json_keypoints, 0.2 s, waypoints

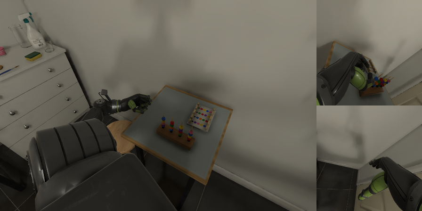R 465 -266 395, 0 0 -100, 100 0 0, 96, tips 15 -12 123, 21 106 124, 4 106 125, -13 107 122, -28 104 102. L 341 464 129, 38 -92 -10, -92 -37 -9, 7, tips 17 -31 107, 18 -63 108, 6 -43 75, -10 -40 66, -22 -39 59. Base. Head 51 46. Camera 71 64 635, 44 55 -72, 78 -62 0
{"right": {"points": [464.8, -265.6, 514.7, 406.6, -265.5, 394.8, 522.6, -265.5, 394.6], "thumb": [14.9, -12.0, 123.1], "index": [21.1, 105.6, 124.2], "middle": [4.0, 106.3, 125.3], "ring": [-12.5, 106.7, 121.6], "little": [-28.1, 104.4, 102.2]}, "left": {"points": [295.2, 574.5, 141.1, 328.1, 459.1, 127.5, 353.5, 469.3, 129.8], "thumb": [17.3, -30.9, 106.6], "index": [17.8, -63.4, 107.5], "middle": [6.4, -43.3, 74.6], "ring": [-10.1, -40.2, 65.8], "little": [-21.6, -39.2, 59.4]}, "base": [0.0, 0.0, 0.000], "head": [0.897, 0.797]}

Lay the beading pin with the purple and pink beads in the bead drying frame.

{"right": {"points": [464.9, -265.7, 514.6, 406.6, -265.5, 394.8, 522.6, -265.5, 394.5]}, "left": {"points": [297.1, 570.0, 138.9, 329.6, 454.3, 127.2, 355.0, 464.4, 129.5], "thumb": [17.3, -30.6, 106.7], "index": [17.2, -63.4, 107.7], "middle": [6.4, -43.3, 74.7], "little": [-21.3, -39.2, 59.4]}, "base": [-0.1, 0.0, 0.000], "head": [0.896, 0.797]}
